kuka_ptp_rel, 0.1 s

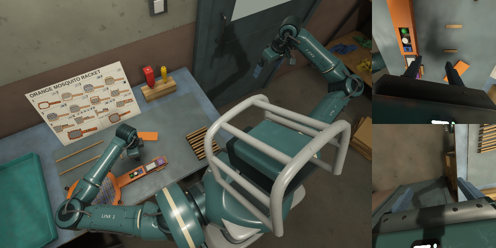R joints 126 74 -99 103 -74 113 -149, 382 -398 325, 0 0 -100, 0 100 0, 110. L joints 69 60 -76 117 -101 91 132, 395 251 89, -1 0 -100, 97 -23 -1, 59. Torso joints 380. Base. Camera 28 225 989, 38 -25 -89, -48 -88 3

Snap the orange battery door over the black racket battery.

L: PTP_REL {A1 0.55, A2 -4.12, A3 -0.27, A4 -4.08, A5 -0.25, A6 0.29, A7 -3.07}
